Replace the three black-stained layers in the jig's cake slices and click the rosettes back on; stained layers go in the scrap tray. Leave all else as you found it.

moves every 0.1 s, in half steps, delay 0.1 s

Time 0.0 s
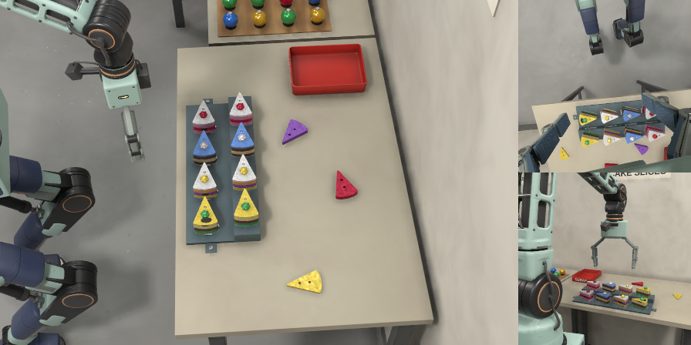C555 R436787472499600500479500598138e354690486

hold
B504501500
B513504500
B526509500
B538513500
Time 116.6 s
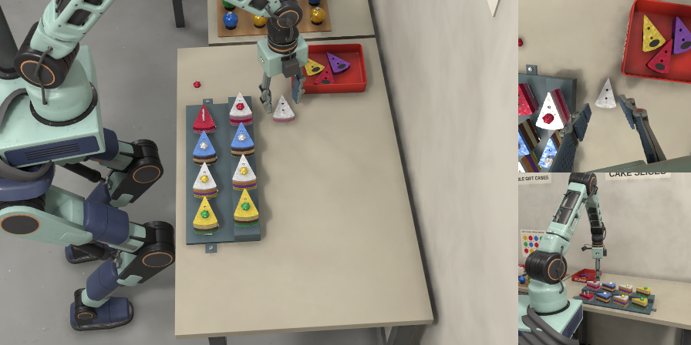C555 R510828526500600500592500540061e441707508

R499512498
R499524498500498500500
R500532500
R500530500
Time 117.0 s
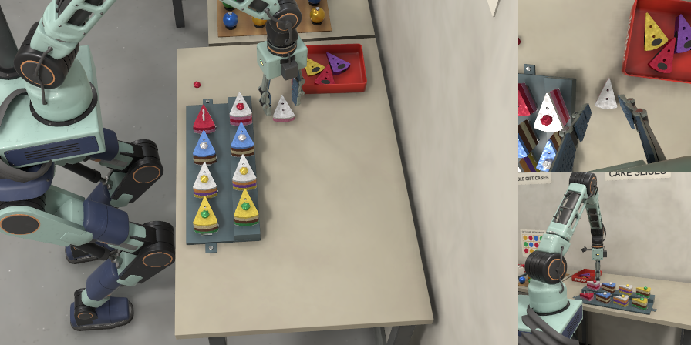C555 R510831526500600500592500540061e442708508

R500526500e513512495
R500522500e510510494
R500514500e508506498
R500506500e504502500
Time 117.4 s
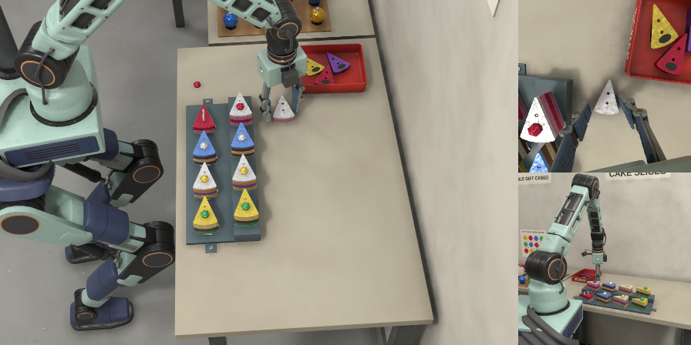C555 R510837526500600500591500541061e445710507

R500502500
hold
hold
R500500500500500500482
hold
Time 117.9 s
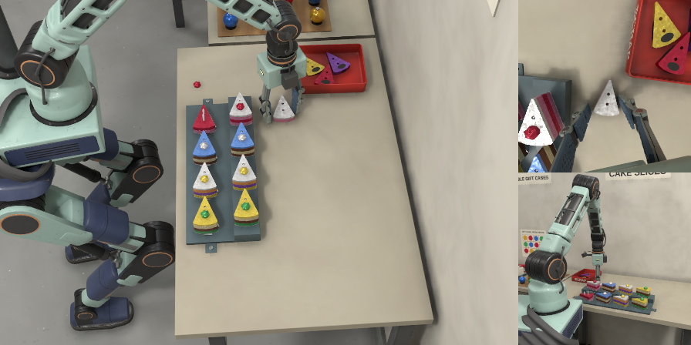C555 R510838526500600500591500541061e446710507

hold
hold
hold
hold
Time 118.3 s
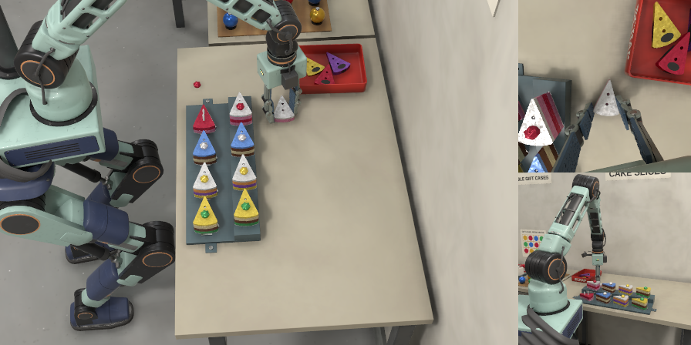C555 R510838526500600500591500541047e446710507

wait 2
R500492500
R500482500
R500458500
R497436499
R489420497
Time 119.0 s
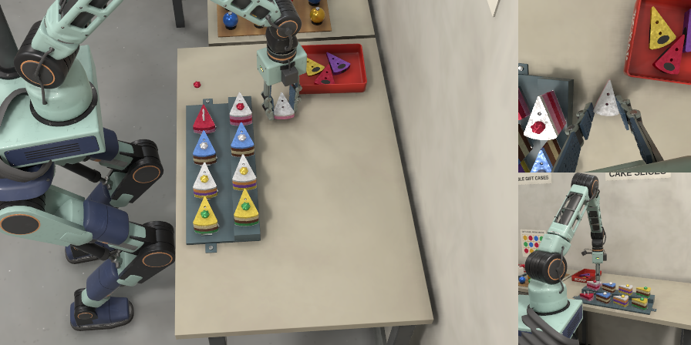C555 R510833526500600500591500541047e443708508

R475416493
R447432489
R424456484
R410478480
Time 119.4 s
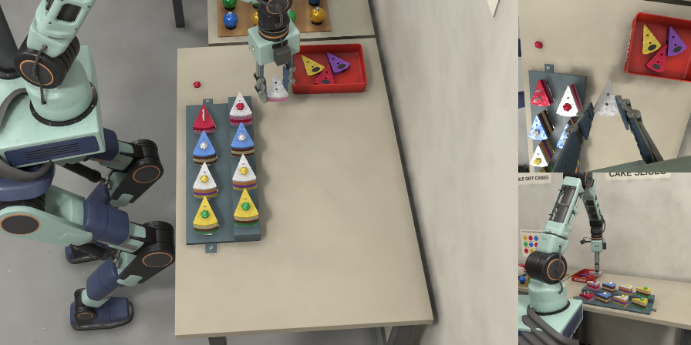C555 R503817525500600500591499541047e431700508

R405492479
R405500479
R406502481
R407508480
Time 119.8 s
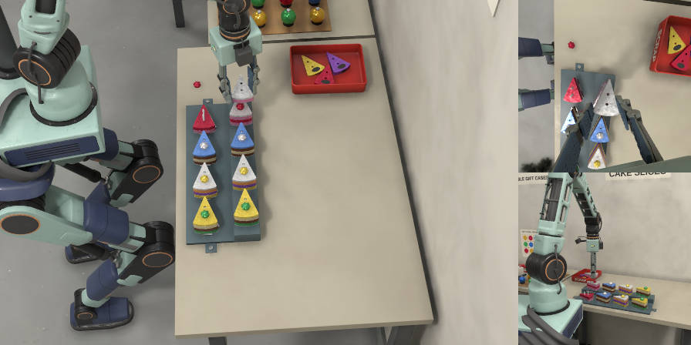C555 R483814521501600500591499541047e412693511

R413518481
R436530486
R463536492
R484532496
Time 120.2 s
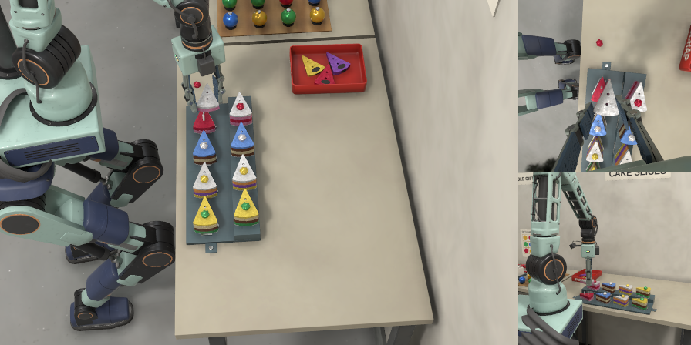C555 R465818517501600501591499541047e399690515

R495522499
R498512501
hold
hold
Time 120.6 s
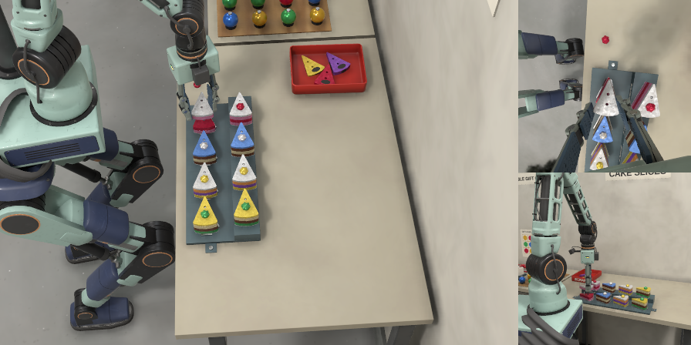C555 R463823517500600500591500541047e402690514

hold
hold
R502500499
hold
R502500499
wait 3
R500502500
R500504500
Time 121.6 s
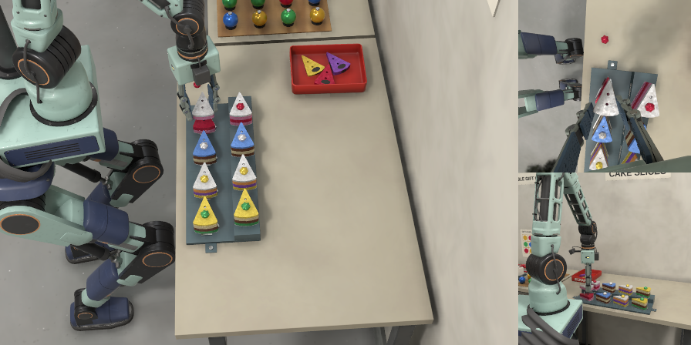C555 R463823517500600500591500541047e402690514

R501510502
R501516502
R498522501
R497526499
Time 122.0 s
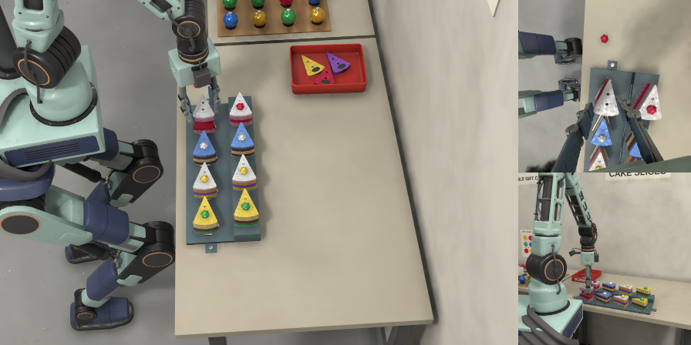C555 R464826517500600500591500541047e404691513

R500524500
R500520500
R500510500
R500504500
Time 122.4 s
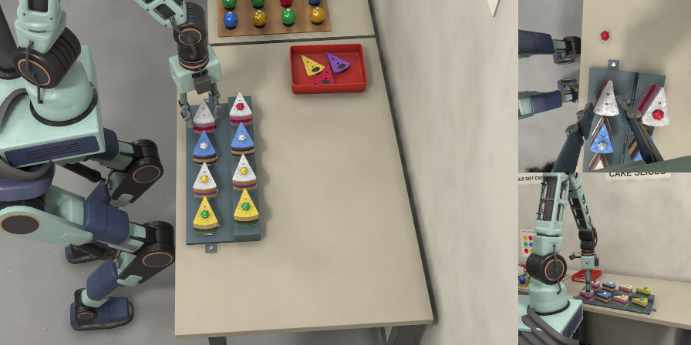C555 R463830517500600500591500541047e409692512

hold
hold
R500500500500500500514
hold
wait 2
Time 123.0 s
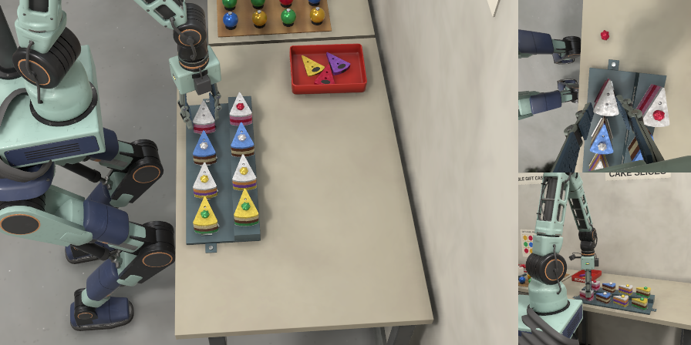C555 R463830517500600500591500541055e409692512

hold
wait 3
R500492500
R500482500
R500472500
